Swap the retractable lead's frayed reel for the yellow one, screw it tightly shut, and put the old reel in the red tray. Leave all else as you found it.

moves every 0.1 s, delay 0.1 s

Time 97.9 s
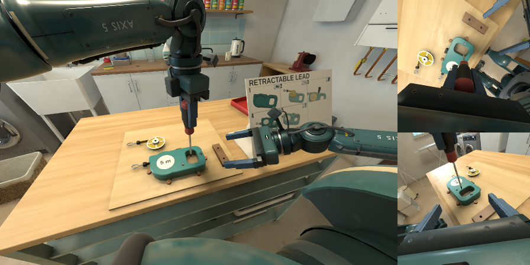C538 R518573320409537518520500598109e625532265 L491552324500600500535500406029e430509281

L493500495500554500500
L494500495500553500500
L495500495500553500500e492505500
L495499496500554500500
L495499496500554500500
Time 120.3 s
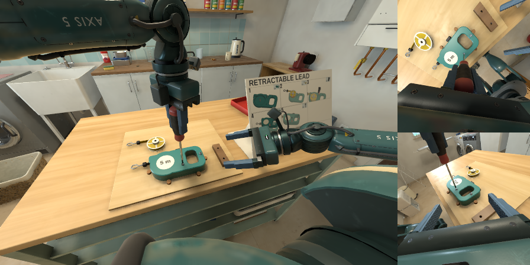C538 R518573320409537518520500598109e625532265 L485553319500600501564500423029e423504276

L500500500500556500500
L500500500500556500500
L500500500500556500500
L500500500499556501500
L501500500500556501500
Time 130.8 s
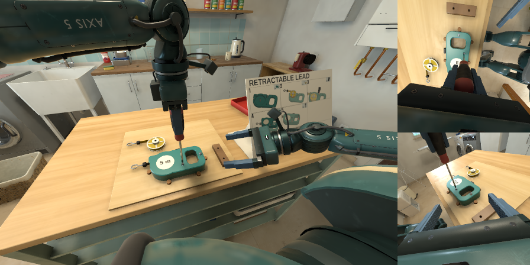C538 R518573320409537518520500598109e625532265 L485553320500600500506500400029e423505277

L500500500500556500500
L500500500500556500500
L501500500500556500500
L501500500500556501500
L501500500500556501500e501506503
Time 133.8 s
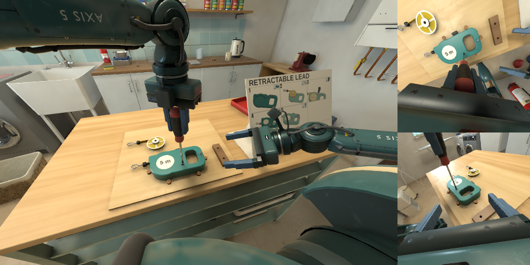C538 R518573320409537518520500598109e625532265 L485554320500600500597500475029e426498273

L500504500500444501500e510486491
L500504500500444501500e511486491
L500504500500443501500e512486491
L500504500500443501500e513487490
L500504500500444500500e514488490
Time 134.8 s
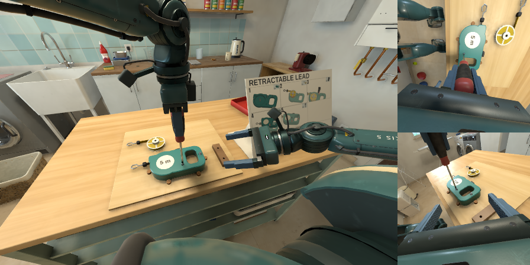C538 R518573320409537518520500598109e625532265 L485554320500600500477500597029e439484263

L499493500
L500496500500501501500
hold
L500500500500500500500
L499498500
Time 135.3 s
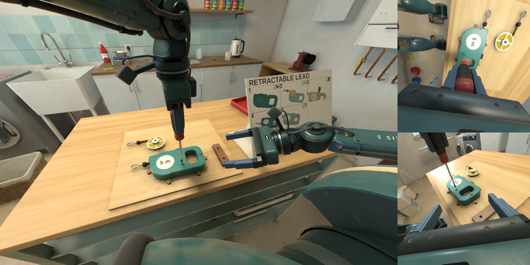C538 R518573320409537518520500598109e625532265 L485552319499600500472499596029e439483262

L499490500
L496483499
L482484492
L465490486
R496500500500499497500 L454495481
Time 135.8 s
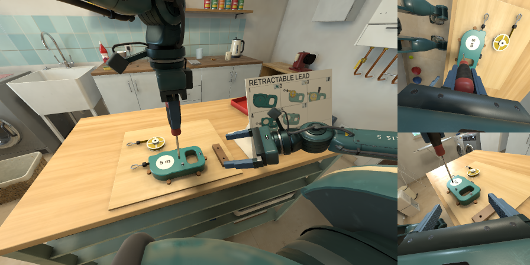C538 R518573320409537518520500598109e625532265 L479547317500600501472499596029e432480257

R493501501500497493500 L450498479
R489502501501495490500 L449499479
R486503501501494487500 L448499478
R484503501500494485500 L448498478e453508474
R483503502500494483500 L448498479e448517477
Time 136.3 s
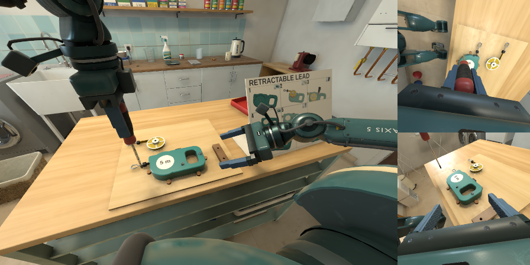C538 R513575320416553511511497599109e622532278 L452546306500600501472499596029e409479242

R484503504501494483500 L448499479e453519474
R485503505501495483500 L449499479e457522473
R486503504501495483500 L452498479e462523473
R485503503501495483500e458543547 L456499482e467525477
R485503503501494483500 L466499487e477520483
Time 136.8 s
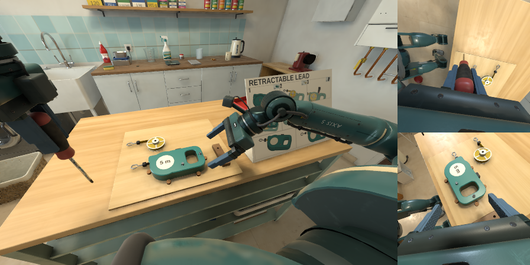C538 R505576322433574505500493600109e612553297 L427545296500600501472499596029e389488230

R485503503501494482500 L477499491
R486503502501494482500 L489500495
R486502502501494483500
R486502503500493483500
R486502503500493483500e457487523 L500499501
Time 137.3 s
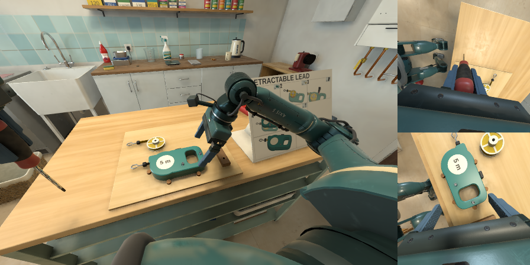C538 R497577324460592501487493599109e586561319 L416545291500600500472500596029e382494225

R486501503501494483500e460478520
R486501503502494483500e463476516
R487502503501494484500e465477512
R489505503501495486500e471478509
R494510502501497491500e485483505
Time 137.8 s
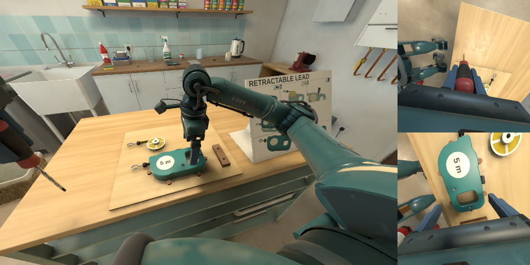C538 R490579326492600500474498597109e565552329 L416545291500600500472500596029e382494225

R498513501e499490501
R500511500e504495499
R500508500e503496500
R500505500e503497500
R500502500
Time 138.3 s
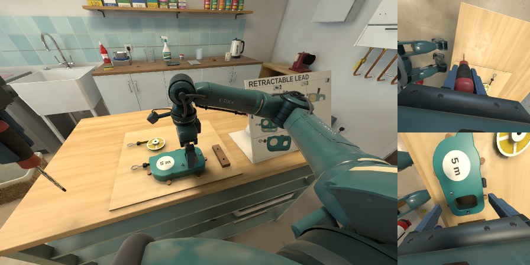C538 R488584327500600500472500596109e562546330 L416545292500600500472500596029e382494225

hold
R500501500500499500500
R500501500
hold
hold
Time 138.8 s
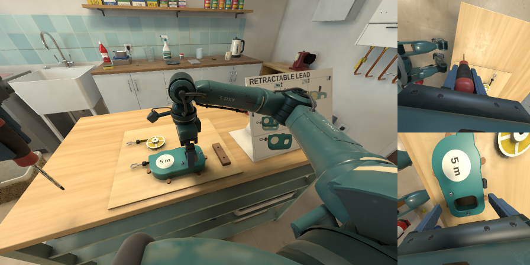C538 R488583327500600500471500596109e562544330 L416544291500600500472500596029e383494225

hold
R502508501
R503517503
R503520503
R501517501
R500510499
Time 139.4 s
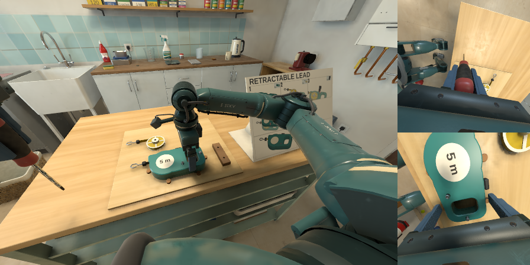C538 R489589328500600500471500596109e563547330 L416544291500600500472500596029e383494225

R500503500
hold
hold
R500500500500500500460
R500500500500500500460
R500500500500500500460
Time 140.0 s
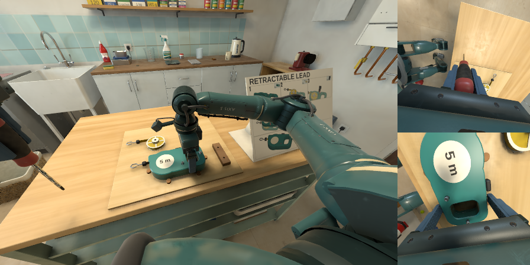C538 R489591328500600500471500596101e564548330 L416544291500600500472500596029e383494225

R500500500500500500490
R500494500500500500490
R500485500500500500490
R499479502
R499477506
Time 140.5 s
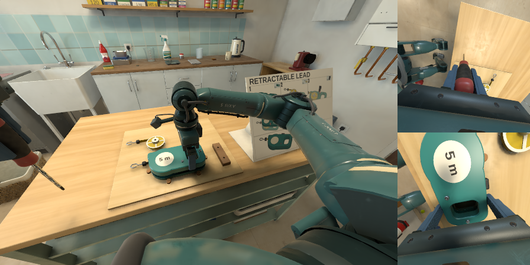C538 R489587328500600500471500596099e564547330 L416544291500600500472500596029e383494225

R498483518
R496491534
R495498545
R495500549
R495500551
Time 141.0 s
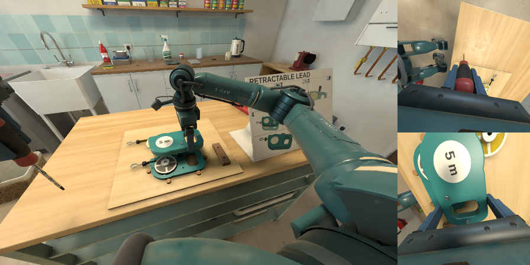C538 R487581343500600499471501596099e560543330 L416544291500600500472500596029e383494225

R495501553
R495501553
R494501552
R495504547
R496510539
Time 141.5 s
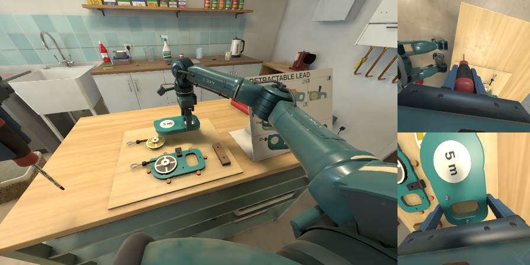C538 R484581371500600499471501596099e548541331 L416544291500600500472500596029e383494225

R498515526
R499518512
R500517503
R500511501
R500506500
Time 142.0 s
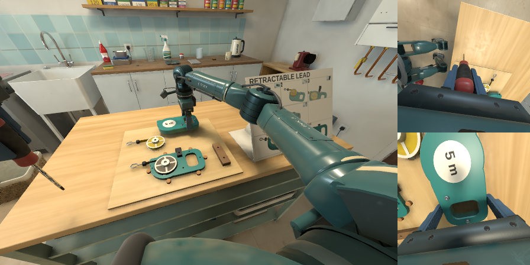C538 R483589381500600500471500596099e539543331 L416544291500600500472500596029e383494225

hold
hold
R500500500
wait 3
R500503500500500499500
R500507500
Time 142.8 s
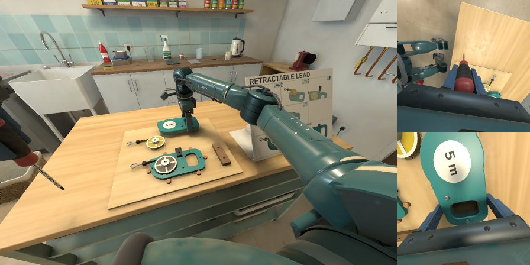C538 R483590381500600500471500596099e540544331 L416544291500600500472500596029e383494225

R500509499
R500508499
R500505500
hold
hold
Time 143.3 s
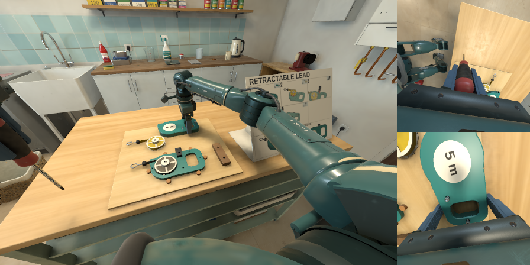C538 R483593381500600500471500596099e540545331 L416544291500600500472500596029e383494225

hold
R500500500500500500500
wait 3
R500500500500500500511
hold
hold
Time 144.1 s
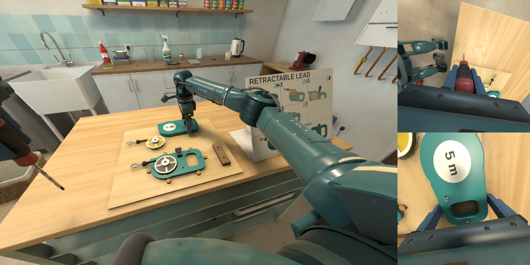C538 R483593381500600500471500596108e540545331 L416544291500600500472500596029e383494225

hold
R500498500
R500491500500500499500
R500482497500500499460
R498476491500500500460
R495478482500500500460
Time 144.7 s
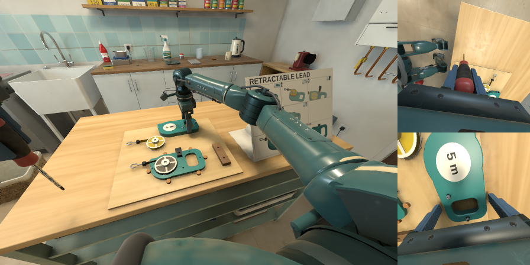C538 R483589380501600500471500596110e539543331 L416544291500600500472500596029e383494225

R492487468
R490496456
R490500451
R489500451499500501460
R488499451499500500460
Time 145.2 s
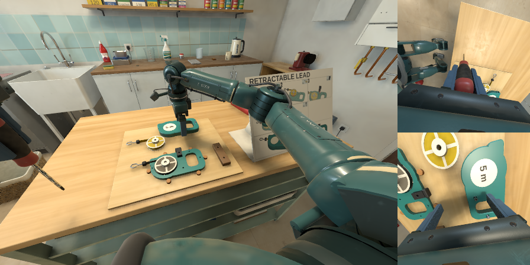C538 R479583362501600501471499596097e547542331 L416544291500600500472500596029e383494225

R489500451499500500460
R489500451499499500466
R489500451
R488499453499500500500e492493500
R490500460e492490501
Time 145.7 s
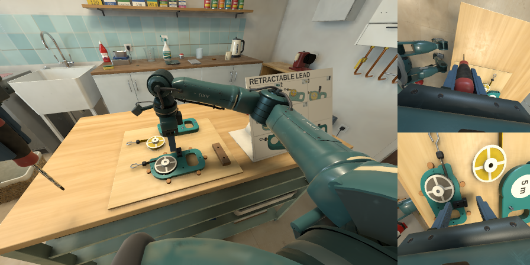C538 R473583335500600501470499595052e547544331 L416544291500600500472500596029e383494225

R494502474e494495500
R497504486
R498503492
R499502494
hold
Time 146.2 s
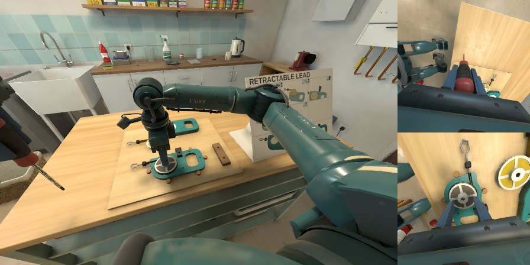C538 R470585322501600500471500596045e544542331 L416544291500600500472500596029e383494225

R500501499
hold
hold
R499506501
R499512502500501501500
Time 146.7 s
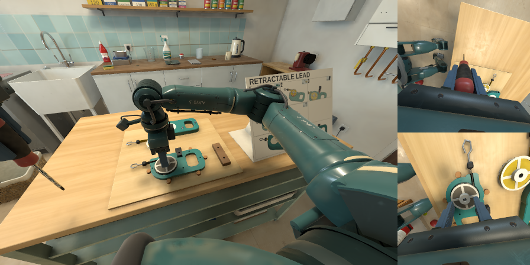C538 R470585321500600500471500596045e544543331 L416544291500600500472500596029e383494225

R500514501
R500512500
R500507500
hold
hold
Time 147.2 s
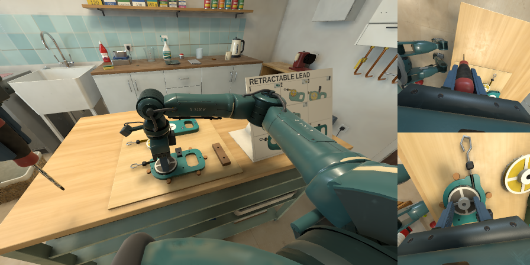C538 R470591322500600500471500596045e544545331 L416544291500600500472500596029e383494225

hold
R500500500500500500460
R500500500500500500460
R500500500500500500460
R500499500500500500465
hold
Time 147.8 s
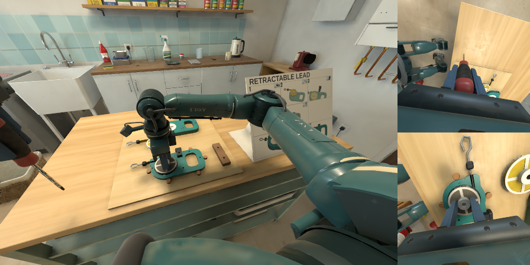C538 R470591322500600500471500596028e544545331 L416544291500600500472500596029e383494225

hold
R500494500
R500484500
R497477501
R493475503
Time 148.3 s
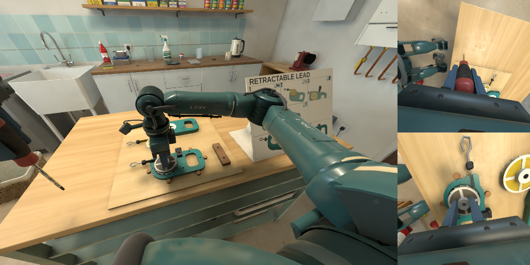C538 R470588322500600500471500596027e544544331 L416544291500600500472500596029e383494225

R483481508
R468489514
R456497518 L500500500
R450500520500499500500
R452503520
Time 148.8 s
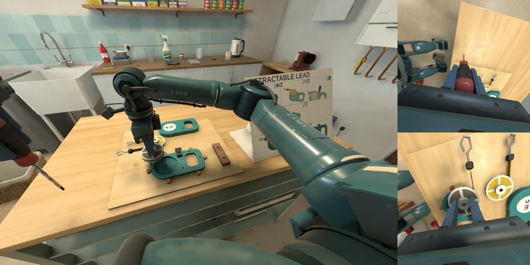C538 R454580328500600499471501596027e525538328 L416544291500600500472500596029e383494225

R458509518501500500500
R470514513
R486519506
R497518502
R500512500
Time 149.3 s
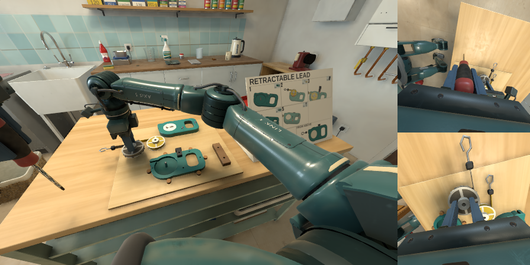C538 R438586335501600500471501596027e512540322 L416544291500600500472500596029e383494225

R500506500
R500503500
R500501500
hold
hold
R500503500
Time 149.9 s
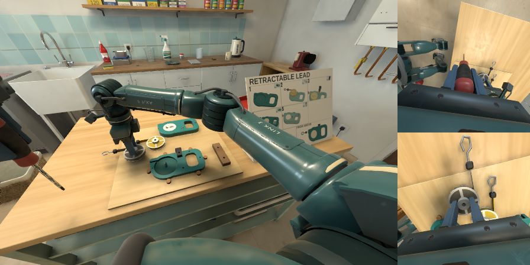C538 R438589335500600500471500596027e512541322 L416544291500600500472500596029e383494225

R500507500
R501508500
R501506500
R500503500
hold
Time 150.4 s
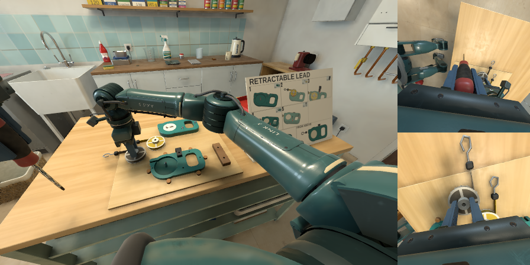C538 R438591335500600500471500596027e512543322 L416544291500600500472500596029e383494225

hold
R500500500500500500500
hold
hold
hold
R500500500500500500519
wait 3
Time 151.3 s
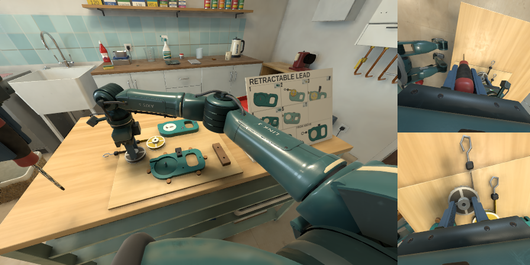C538 R438591335500600500471500596042e512543322 L416544291500600500472500596029e383494225

hold
hold
R500497500
R500489501
R504483505
R512484513
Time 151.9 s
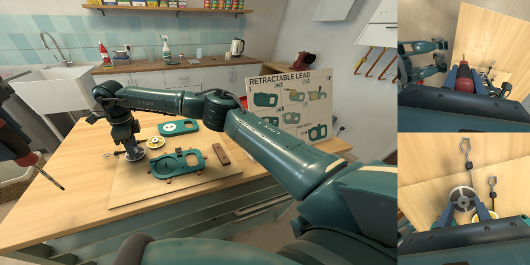C538 R438588335500600500471500596046e512542322 L416544291500600500472500596029e383494225

R522489523
R529494530
R529499530
R520503521
R511505512
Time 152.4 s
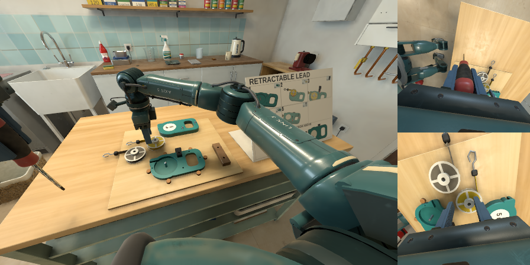C538 R451584348500600500471500596046e522539326 L416544291500600500472500596029e383494225

R506504506
R504503504
R502502502
hold
hold
